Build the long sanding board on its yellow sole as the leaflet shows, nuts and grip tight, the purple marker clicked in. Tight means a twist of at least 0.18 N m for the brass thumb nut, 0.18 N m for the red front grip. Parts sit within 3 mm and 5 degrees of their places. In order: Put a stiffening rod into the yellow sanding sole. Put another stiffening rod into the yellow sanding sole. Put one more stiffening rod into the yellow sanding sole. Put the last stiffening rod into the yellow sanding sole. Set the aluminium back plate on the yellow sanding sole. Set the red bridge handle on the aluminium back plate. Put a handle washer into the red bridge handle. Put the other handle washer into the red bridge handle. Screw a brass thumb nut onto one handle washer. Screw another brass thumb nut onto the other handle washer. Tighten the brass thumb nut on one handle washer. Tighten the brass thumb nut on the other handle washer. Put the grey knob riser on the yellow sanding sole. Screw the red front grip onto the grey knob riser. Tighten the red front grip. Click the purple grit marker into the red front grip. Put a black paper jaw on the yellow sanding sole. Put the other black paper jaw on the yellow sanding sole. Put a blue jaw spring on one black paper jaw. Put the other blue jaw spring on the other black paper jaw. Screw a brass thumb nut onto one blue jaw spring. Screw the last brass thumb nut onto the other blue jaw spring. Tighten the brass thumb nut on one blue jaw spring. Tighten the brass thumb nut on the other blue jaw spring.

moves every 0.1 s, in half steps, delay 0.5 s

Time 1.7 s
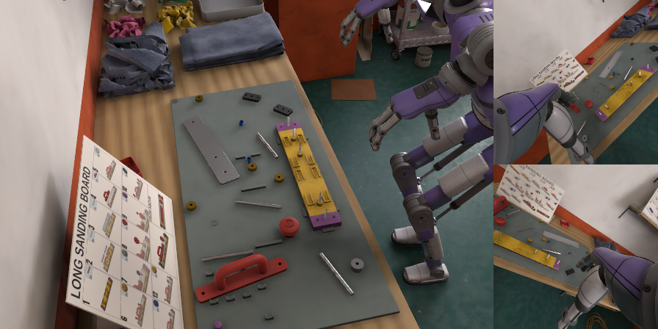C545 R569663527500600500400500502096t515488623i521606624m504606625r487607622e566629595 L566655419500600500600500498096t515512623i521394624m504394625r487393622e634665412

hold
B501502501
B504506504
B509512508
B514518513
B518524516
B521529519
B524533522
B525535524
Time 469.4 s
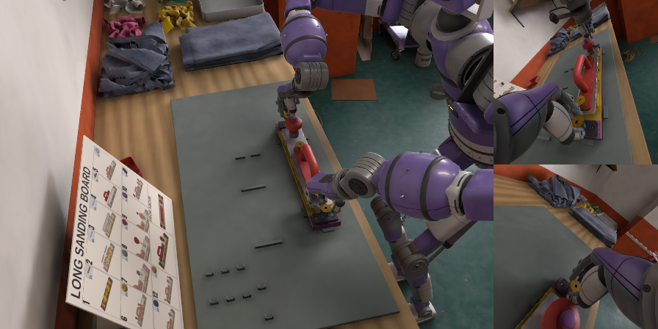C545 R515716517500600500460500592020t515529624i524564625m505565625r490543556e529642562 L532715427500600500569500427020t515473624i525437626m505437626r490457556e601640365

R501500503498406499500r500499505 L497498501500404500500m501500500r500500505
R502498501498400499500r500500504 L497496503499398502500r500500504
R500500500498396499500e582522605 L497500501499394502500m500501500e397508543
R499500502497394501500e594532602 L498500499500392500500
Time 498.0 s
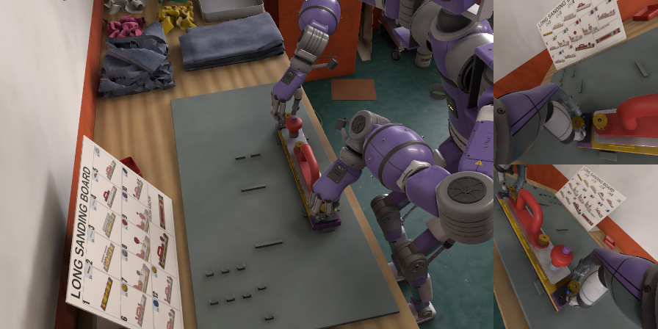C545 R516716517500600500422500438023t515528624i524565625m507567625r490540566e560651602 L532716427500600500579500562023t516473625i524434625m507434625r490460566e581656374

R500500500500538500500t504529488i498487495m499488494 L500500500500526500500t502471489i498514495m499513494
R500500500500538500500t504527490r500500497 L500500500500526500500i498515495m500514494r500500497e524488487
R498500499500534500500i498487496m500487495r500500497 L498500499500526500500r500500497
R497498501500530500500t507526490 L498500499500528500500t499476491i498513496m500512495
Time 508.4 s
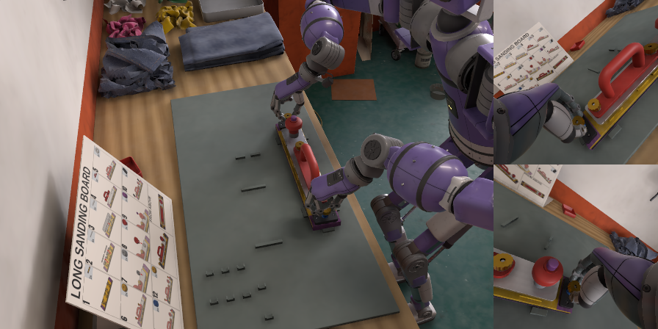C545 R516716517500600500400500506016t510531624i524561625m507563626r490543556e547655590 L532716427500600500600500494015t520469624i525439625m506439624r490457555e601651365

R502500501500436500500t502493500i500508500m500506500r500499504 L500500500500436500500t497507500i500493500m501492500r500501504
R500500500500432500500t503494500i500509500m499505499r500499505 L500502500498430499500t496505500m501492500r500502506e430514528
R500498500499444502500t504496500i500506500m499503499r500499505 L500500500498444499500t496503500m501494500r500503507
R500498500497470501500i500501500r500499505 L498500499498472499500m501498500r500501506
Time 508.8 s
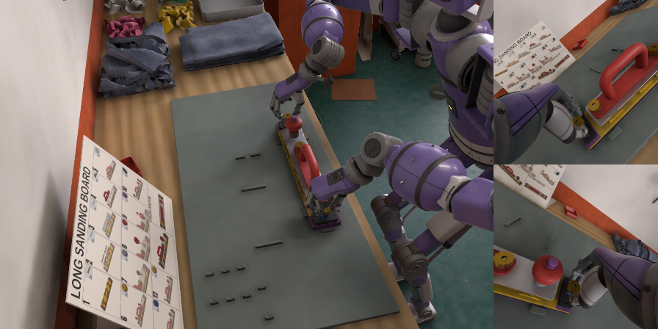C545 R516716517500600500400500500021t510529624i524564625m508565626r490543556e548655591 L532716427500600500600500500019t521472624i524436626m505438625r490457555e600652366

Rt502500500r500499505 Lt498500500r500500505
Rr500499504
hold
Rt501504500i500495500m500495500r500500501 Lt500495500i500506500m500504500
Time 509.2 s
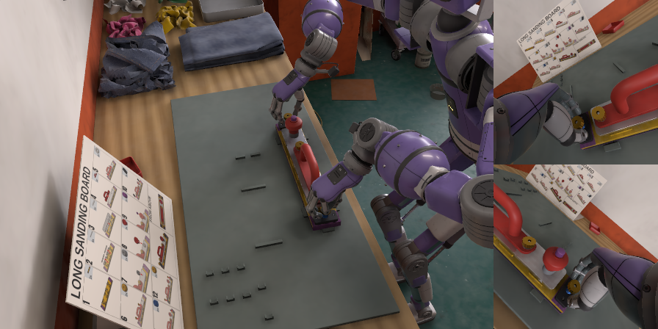C545 R516716517500600501409500458033t512523624i524572625m507571626r490542560e556653599 L532716427500600500591500542032t518477624i524429626m506430625r490459560e589654370

Rr500500501 L503500499t500495500
Ri500495500 Li500506500m500504500
Rt500503500i500495500m500495500 Lt500496500i500506500m500504500
Rt500503500i500495500m500495500 Lt500496500i500506500m500504500
R500500500500502500500i500495500m500495500 Lt499499500i499504500m500504500
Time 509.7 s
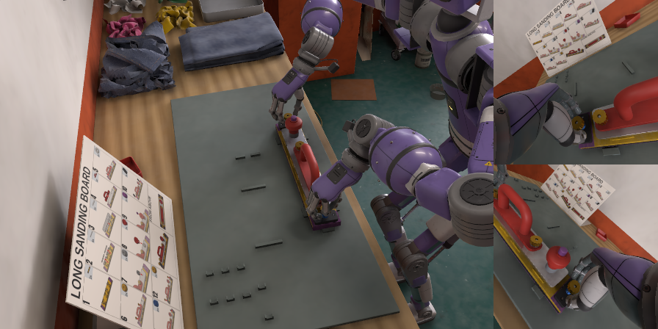C545 R516716517500600500413500451034t514522624i524571625m507571625r490541565e559652601 L532716427500600500587500549033t515477624i524429626m506429625r490460566e585654371

R500500500501504498500t500503501i499500500m499501500 L500500500500502500500t499501500i499501499m500505500
R500500500501506498500t500504499i499497499m499497499 L500500500500506500500t500495499i499505499m500501500
R500500500500512500500t501514496i499492497m499492496r500500498 L500502500500514500500t501483495i499511497m500505497r500500498
R500500500499522502500t502523492i498487496m499487495r500500497 L502500501500522500500t502477493i498513496m500507496r500500497
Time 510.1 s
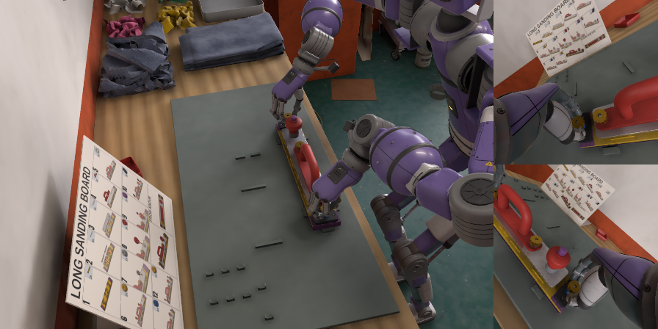C545 R516716517500600500413500451024t515527624i524565625m507566625r490541566e559652601 L532716427500600500587500549023t516473624i524435626m506434625r490459566e586654371

R500500500500528500500t502518494i498490497m500490496 L502500501500526500500m499508496
R499500502500528500500t503518494i498490497m500489496r500500497 L500500500500528500500i497513496r500500497
R499500502502528501500r500500497e478498486 L500500500500528500500r500500497
R499500502502528501500 L500500500500530500500
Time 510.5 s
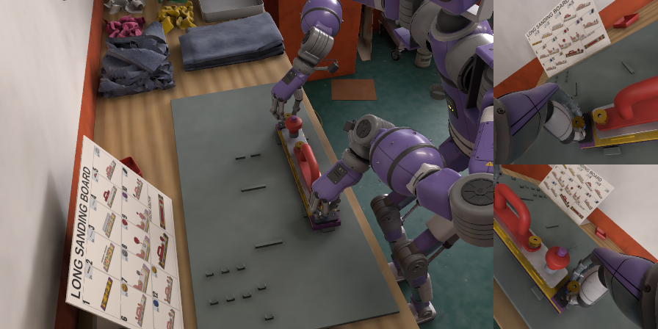C545 R516716517501600500412500453021t515528625i524564626m506565626r490541566e558652600 L532716427500600500588500547021t515473625i524437626m506437626r490459566e586654371

R500500500500528500500r500500497 L500500500502528501500t500481494m501507498r500500497
R500500500500528500500t505521493i498489496m499488495 L500500500502528501500t499478492i498515494m501508497
R499500502500530500500t506524492i498488496m499487494r500501497 L500500500500528500500t498475491i498517494m500508497r500499497e524488491
R499500502501530498500t508526490i497487495m499485493r500501497 L499500502500530500500t498473489i497518493m500509496
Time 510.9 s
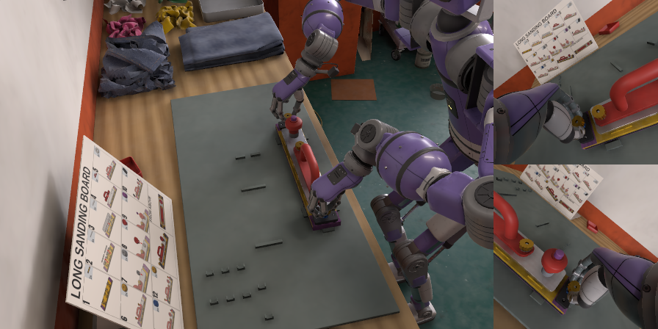C545 R516716517500600499405500469018t514530624i524562625m506563625r490541563e556653598 L532716427500600500595500531017t516470624i524438626m506438624r490459563e591654369

R499500502501528498500i497488496 L499500502500530500500t496473489r500499498
R501500503500528500500t510526490r500501498 L499498502500528500500r500499498
R501500503502524501500 L499498502500522500500t494473489
L501500503500512500500
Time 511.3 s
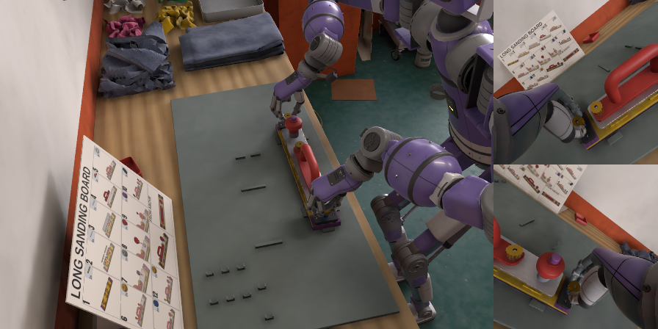C545 R516716517500600499401500489017t512530624i524561625m506563625r490541559e551654594 L532716427500600500599500511016t519470624i524438626m506439624r490459559e597653366

Rt513525490i497488495r500501500
Lt492473489r500499500
hold
Rt507513496i498494498m500492497 Lt495486496i499509497m500504498
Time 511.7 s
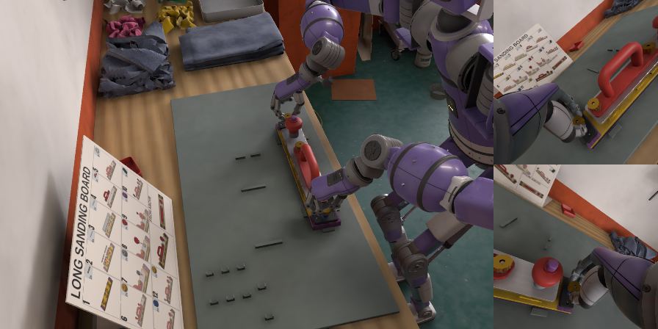C545 R516716517500600499400500509016t509531623i524560625m506563625r490542556e546656590 L532716427500600500600500490015t521469624i523438626m506440624r490458557e601651365

Rt499500500i500500501m500499500r500499500 L501500503500500500500t501500500i500500501m500501500r500501500
Rt500499500i500501500m500501500 L501500503500496500500t500501500i500499500m500499500
Rt500499500i500502500m500501500 L501500503500490500500t500501500i500499500m500498500
Rt501498500i500502499m500502499 L501500503500468500500t499502500i500498499m500497500
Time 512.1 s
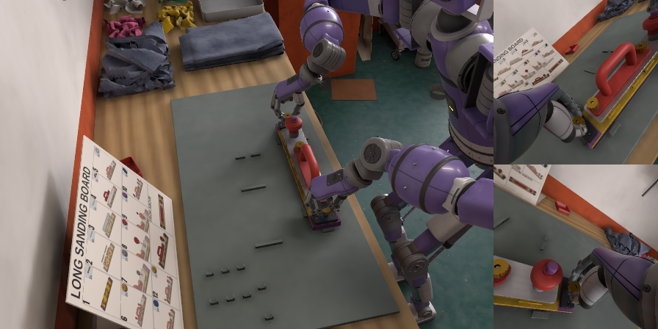C545 R516716517500600500401500514016t509531623i524560625m506563625r490543556e545656588 L532716427500600500599500486015t520469624i523438626m506440624r490457556e602651365

Rt501498500i500502500m500503500 L499500502501438498500t499502500i500497500m500497500
Rt503492501i500509500m500508500r500499504 L499500502500416500500t497507499i500492499m501492500r500501504e421510528
Rt504493501i499510500m500506500r500499505 L498500499500404500500t496505500i500494500m501491501r500501505
Rt504495501r500500507 L498498499499426502500t495504500i500496499m501494501r500500507
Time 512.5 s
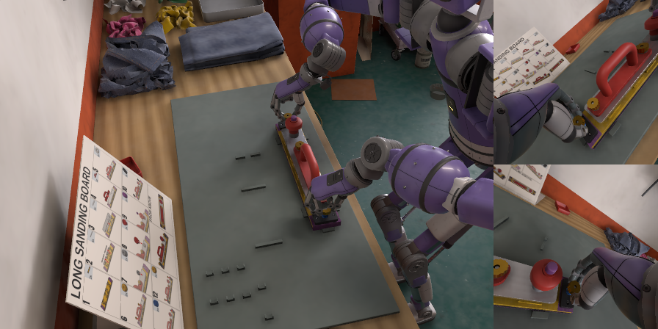C545 R516716517500600500401500515019t508529623i525562625m507565626r490542556e545656588 L532716427500600500599500488019t522471624i524436627m505439624r490458556e602651365

Rt503498500i499502500r500499506 L500500500497460501500r500501506
Rr500499505 Lt498500500i500501499m500501500r500501505
Rt502500500
hold
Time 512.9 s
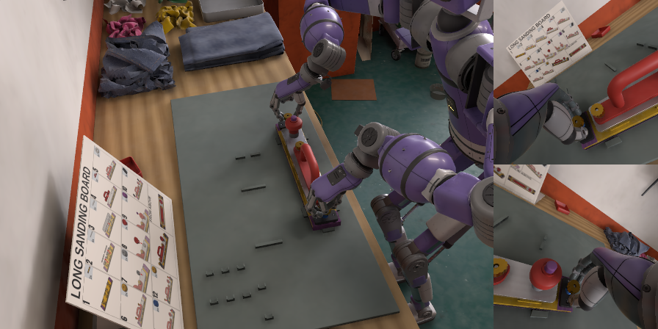C545 R516716517500600500401500515029t510525624i525568625m507570625r490541558e545656588 L532716427500600500594500533028t520475624i524431626m506433624r490459558e593653368

Lt499495500i500503500m500505500r500500501
hold
Li500503500m500505500
Lt500496500i500503500m500505500
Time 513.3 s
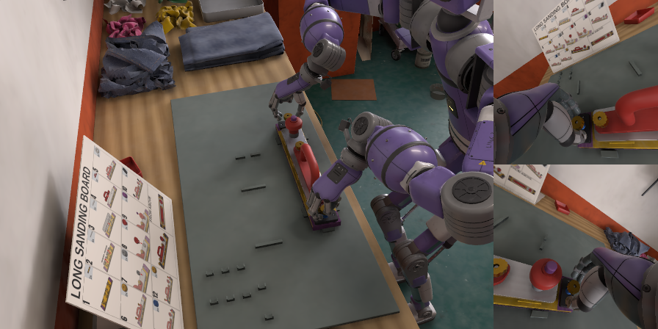C545 R516716517500600500401500515036t514521624i524573625m507572625r490540565e545656588 L532716427500600500583500556033t516478624i523429625m506429625r490460565e583655373

Lt500496500i500503500m500505500
L498500499500502500500t500501500i500503500m500505500
L498500499500504500500i500503501m500501500
L500500500500506500500i500503501
L502500501500512500500i500504500
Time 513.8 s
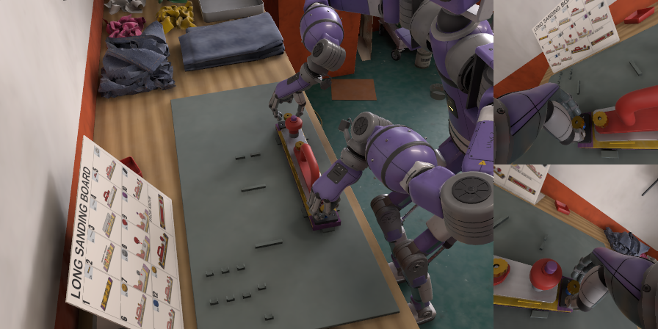C545 R516716517500600500401500515036t515521624i524572625m507572625r490540566e545656588 L532716427500600499583501556025t515473624i523432625m506434625r490460566e583655373

L500500500500520500500i500507500
L500500500501526498500t500498500i500502500m500501500
L500500500503528499500t501488498i499506498m500506498r500500499
L502500501502530501500t502477493i498511495m500511495r500500497
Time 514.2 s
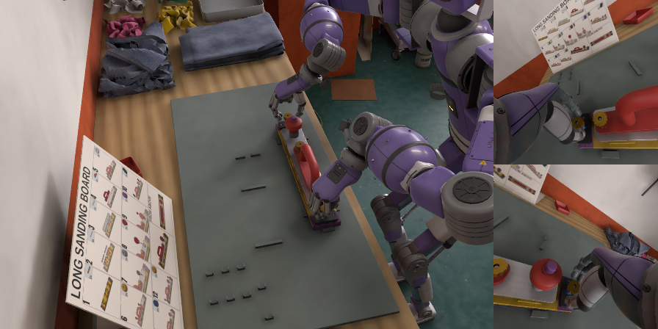C545 R516716517500600500401500515036t515521624i524572625m507572625r490540566e545656588 L532716427500600499583501555022t515474625i524435625m506438626r490460566e583655373

L502500501500530500500t503471490i498515494m499514494e528488486
L500500500500528500500m499513494r500500497
L500500500500528500500t501476492r500500497
L500498500500528500500t500481494i497511496m500509496
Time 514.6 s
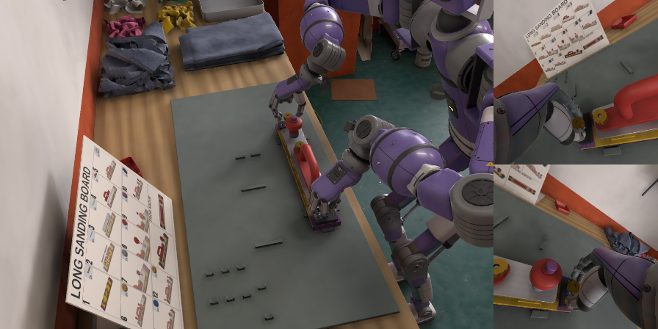C545 R516716517500600500401500515036t515521624i524572625m507572625r490540566e545656588 L532716427500600499590500544021t515474624i524439627m506437626r490460566e587654371

L500498500500528500500r500500497
L500500500502528501500t498478493i497513496m500510496r500500497
L500500500502528501500t497475491i498515495m500511495
L502498501500522500500t497472489i498516494m500511495r500499497
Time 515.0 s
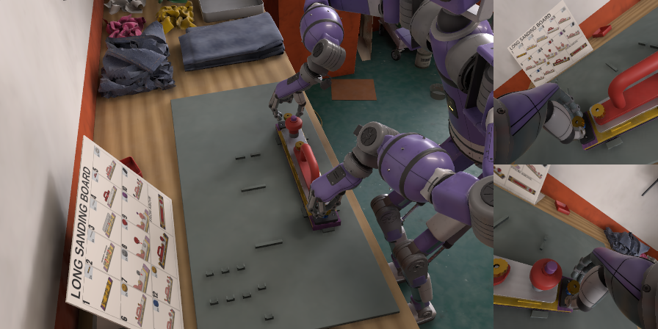C545 R516716517500600500401500515036t515521624i524572625m507572625r490540566e545656588 L532716427500600500597500524016t516471624i525439625m506439625r490460563e593652368

L501500503500512500500t496473489
hold
Lt495473490r500499499
hold
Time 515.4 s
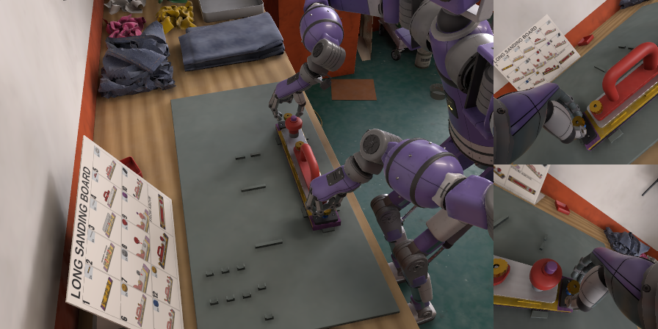C545 R516716517500600500401500515036t515521624i524572625m507572625r490540566e545656588 L532716427500600500600500504016t519471624i524439626m505441625r490460560e598652366

Lt496486496i498508497m500505498
Lt500499500i500500501m500501500r500501500
Lt500501500i500499500m500499500
Lt500501500i500499500m500498500
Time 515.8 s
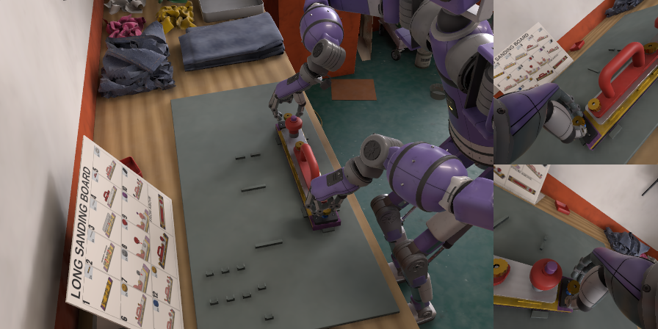C545 R516716517500600500401500515036t515521624i524572625m507572625r490540566e545656588 L532716427500600500600500494015t520470624i525439626m505441625r490459557e601651365

Lt499502499i500498499m500498499
Lt499502500i500497500m500497500
L500500500t497508500i500490500m501489500r500500504
Lt497507500i499491500m501487500r500501505
Lt496504500i499494499m501491500r500501506
Lm500498500r500501506
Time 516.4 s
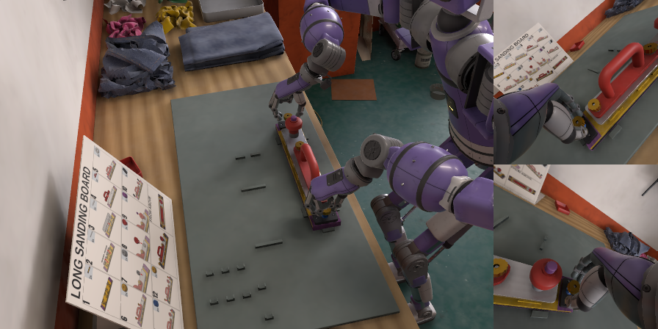C545 R516716517500600500401500515036t515521624i524572625m507572625r490540566e545656588 L532716427500600500600500494020t520473625i525437626m505439625r490459556e601651365

Lr500500505
hold
hold
hold
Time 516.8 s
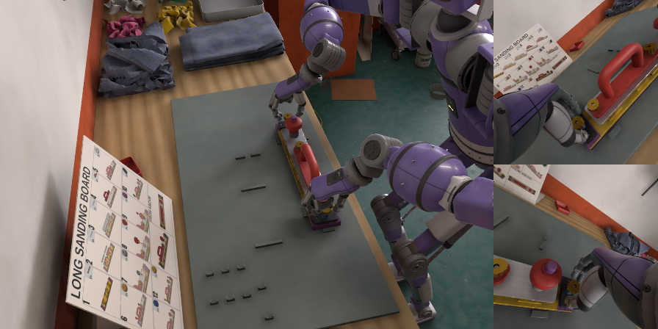C545 R516716517500600500401500515036t515521624i524572625m507572625r490540566e545656588 L532716427500600500600500493036t518479624i524428626m506428625r490460560e601651365

hold
hold
R500480500 L500480500
R499456502 L499456497
R492426514500494500500 L499428484500494500500
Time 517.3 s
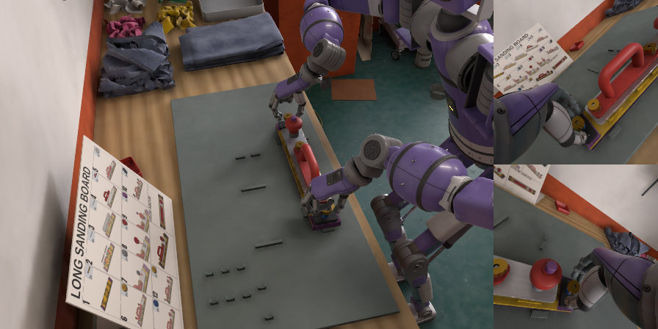C545 R516716517500600500401500515036t515521624i524572625m507572625r490540566e545656588 L532716427500600500600500493036t515479624i524427625m506428625r490460566e601651365

R483410527500486500500e537450539 L496410465500488500500e528464491
R469410549498476499500 L491408439500482500500
R455420570500468500500 L486420415500476500500
R447440583500466500500 L484442400500474500500
R444458584500468500500 L483460398500476500500
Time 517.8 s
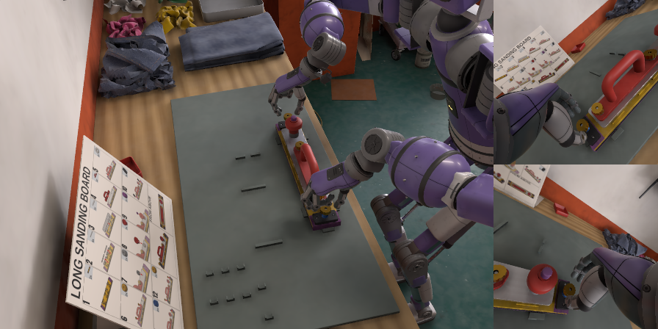C545 R516710517500600500401500514036t515521624i524572625m507572625r490540566e545654589 L532710426500600500600500494036t515479624i524427625m506428625r490460566e601650365

R452476572500476500500 L487478413498484499500
R465488552500486500500 L491490437498492499500
R483498527 L495496467
L497500488500498500500
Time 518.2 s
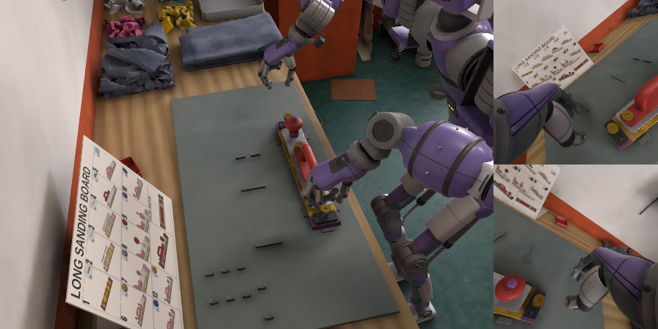C545 R508692529500600500400500496036t515521624i524572625m507572625r490540566e558646600 L530692412499600500600501509036t515479624i524427625m506428625r490460566e610644363

R499500502
hold
hold
hold
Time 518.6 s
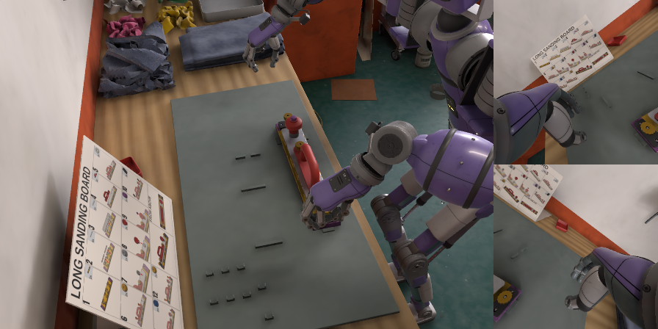C545 R499687542501600500402500481036t515521624i524572625m507572625r490540566e569645607 L528687396500600500598500518036t515479624i524427625m506428625r490460566e617644363

hold
hold
hold
hold
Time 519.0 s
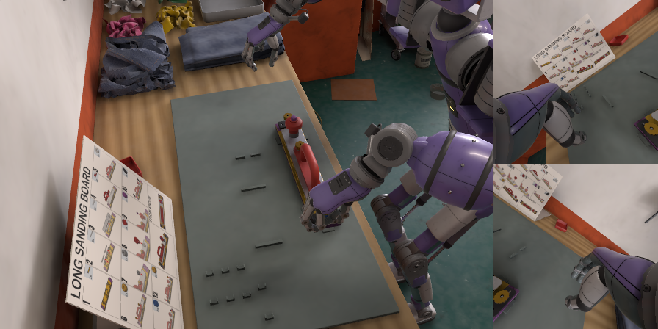C545 R499687543500600500402500481036t515521624i524572625m507572625r490540566e570645607 L527687395500600500598500519036t515479624i524427625m506428625r490460566e618644363

hold
hold
hold
hold
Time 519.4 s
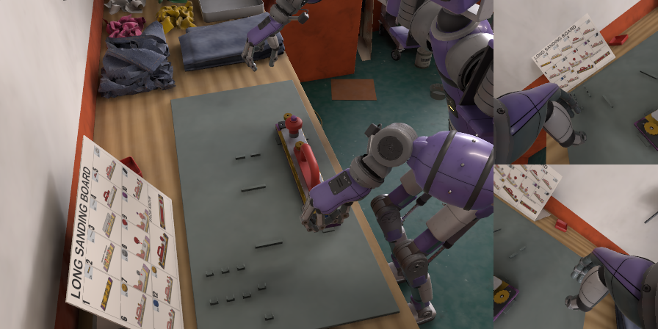C545 R499687543500600500402500481036t515521624i524572625m507572625r490540566e570645607 L527688395500600500598500519036t515479624i524427625m506428625r490460566e618644363

hold
hold
hold
hold
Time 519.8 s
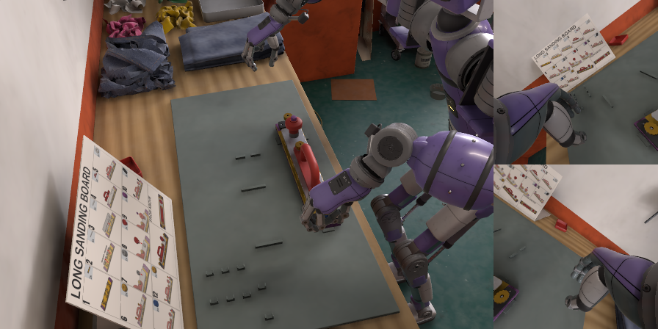C545 R499687543500600500402500481036t515521624i524572625m507572625r490540566e570645607 L527688395500600500598500519036t515479624i524427625m506428625r490460566e618644363

done
